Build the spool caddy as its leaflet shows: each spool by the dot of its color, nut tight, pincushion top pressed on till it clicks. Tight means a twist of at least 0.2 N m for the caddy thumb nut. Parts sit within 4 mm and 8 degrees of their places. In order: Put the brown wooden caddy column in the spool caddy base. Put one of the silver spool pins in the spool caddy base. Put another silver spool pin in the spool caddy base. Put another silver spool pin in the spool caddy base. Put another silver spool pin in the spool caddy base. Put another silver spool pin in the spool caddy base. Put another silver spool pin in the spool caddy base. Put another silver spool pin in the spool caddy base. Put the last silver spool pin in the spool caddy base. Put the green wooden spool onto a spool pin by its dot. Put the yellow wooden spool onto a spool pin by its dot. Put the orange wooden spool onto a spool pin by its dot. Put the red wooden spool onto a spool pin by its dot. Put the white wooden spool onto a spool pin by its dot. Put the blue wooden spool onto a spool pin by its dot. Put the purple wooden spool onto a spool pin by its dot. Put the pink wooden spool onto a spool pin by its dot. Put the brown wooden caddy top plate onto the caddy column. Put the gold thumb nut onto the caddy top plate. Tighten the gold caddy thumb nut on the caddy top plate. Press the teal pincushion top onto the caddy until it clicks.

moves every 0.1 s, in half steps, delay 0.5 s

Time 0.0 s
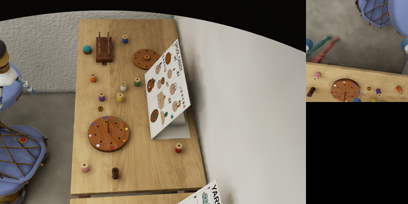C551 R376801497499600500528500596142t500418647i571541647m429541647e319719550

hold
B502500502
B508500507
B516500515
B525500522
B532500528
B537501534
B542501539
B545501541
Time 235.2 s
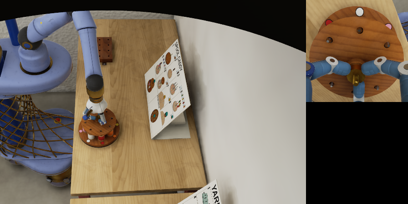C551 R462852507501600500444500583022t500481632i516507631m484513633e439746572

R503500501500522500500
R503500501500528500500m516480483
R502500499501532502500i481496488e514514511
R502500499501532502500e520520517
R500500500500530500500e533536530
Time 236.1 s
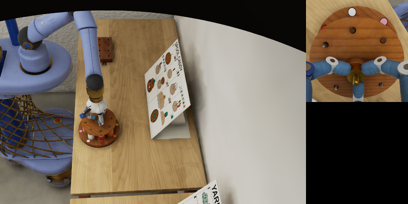C551 R462852507501600500462500593021t500481632i516507631m484512633e441747573

hold
Rt500514490i479500488m515477482
R500500500500500500500
hold
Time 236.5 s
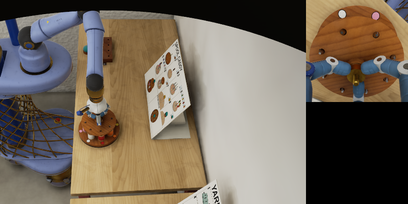C551 R462852507501600501484500599021t500481632i516506631m485512633e451759582

Ri479501488m514477482
hold
Rt500514491i480500489m514478483
Rt500507496i491498496m508489493
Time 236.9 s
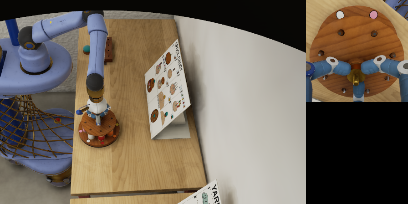C551 R462852507501600500487500599021t500481632i517506632m485512632e453764584

Rt500499500i500499500m501500500
Ri501500500m499500500
Rt500498500i501502500m498500500
Rt500498500i501502500m497500500
Rt500497500i502503500m496501500
Rt500495500i505506500m494501500
Ri504506500m495500500
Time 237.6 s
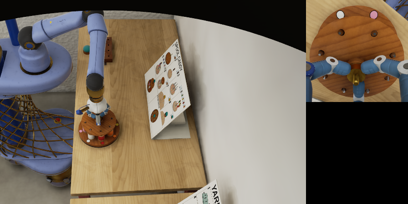C551 R462852507501600500487500599022t500481632i517505632m485513633e453763584

Ri502504500
hold
Ri500501500
Rm500499499
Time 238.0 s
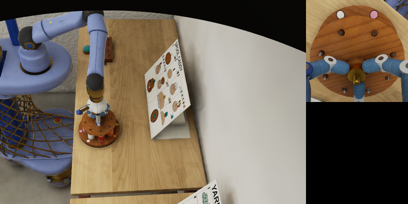C551 R462852507501600500487500599026t500479632i519506632m483514633e453763584

hold
Rm500499500
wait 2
R500488500e502502504
R500472500500502500500e503504510
R500462504500496500500e498498514
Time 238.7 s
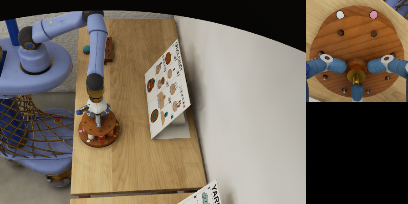C551 R462852507501600500487500599036t500474632i523513632m478513632e453763584

R497462513500486500500
R496466518500474500500
R494476523501470502500
R495484525499466503500
R495488525499466503500
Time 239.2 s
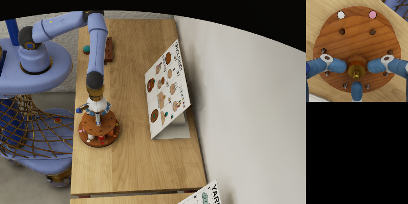C551 R462849507501600500487500599036t500474632i523513632m478513633e453764585

R495492525501466502500
R496494527500466500500
R493496530500466500500
R492494533501466502500
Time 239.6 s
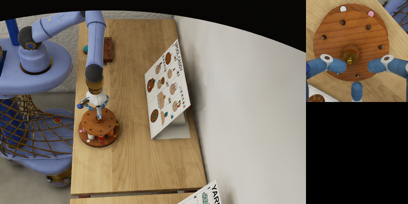C551 R461842511501600500469500595036t500474632i523513632m478513633e451759589

R493496530501476502500
R495498530500486500500
R496500522
hold
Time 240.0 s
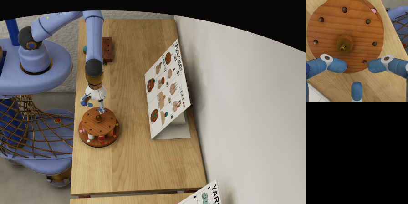C551 R460841517501600500446500584036t500474632i523513632m478513633e447755593

hold
hold
hold
Rt500500501i500500501
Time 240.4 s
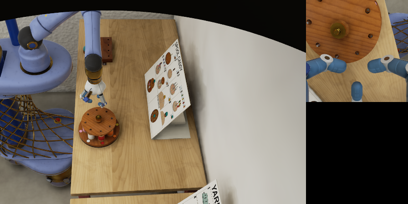C551 R459840523500600500434500575036t500474632i523513632m478513633e443751598

Rt500492507i507504507m493504507
Rt500478514i522513515m477513515
Rt500457514i535521514m464521514
Rt500458508i539523507m460523507
Rt500471501i527516500m473516500
Rt500484498i515509498m486509498
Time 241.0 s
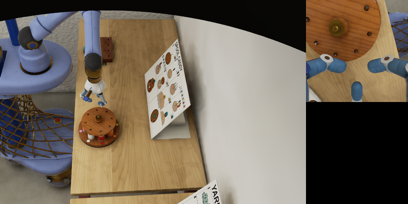C551 R458840524500600500434500575037t500474633i523513633m477513633e443751599

Rt500492498m495503498
Ri502501499
R500500504t500506499i497498499m502499499
R499502521500494500500t500513500i492495500m507496500
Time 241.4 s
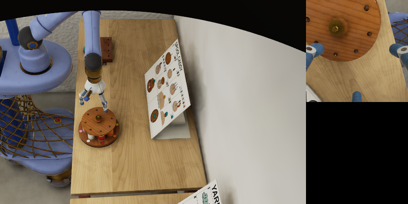C551 R458840524500600500434500575127t500429649i562536649m438536649e443751599

R499506538500486500500t500512500i490494500m510494500e488498533
R500508552498474501500t500509500i490494500m510494500
R501508554498466501500t500506500i490494500m509494500
R500506552501462502500i491494500m509494500
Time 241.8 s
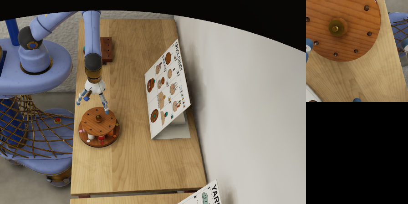C551 R458840524500600500434500575142t500418647i570541647m430541647e443751599

R500506547501462502500t500504500i490494500m510494500
R499506546501462502500t500505500i490494500m510495500
R498506544500462500500t500507500i490495500m510495500
R500506543502460499500t500508500i490495500m510495500
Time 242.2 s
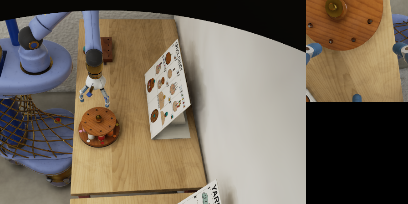C551 R459842532500600499424501565119t500433647i559534647m441534647e440750605

R500506540502462499500t500508500i490494500m510494500
R500506540501462502500t500508500i491495500m510494500
R500506540501462502500t500508500i496497500m504497500
R501506538500462500500t500509500i497498500m504498500
